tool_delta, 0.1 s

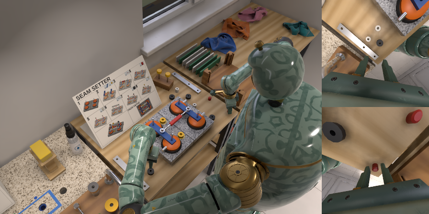R 398 1101 909, 20 98 0, -3 0 100, 31. L -46 980 509, 1 100 -1, 97 -1 -24, 40. Base. Camera 1123, 2 77 64, 100 -2 0

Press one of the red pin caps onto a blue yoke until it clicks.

R500500501500500500500 L500500500 B500500500
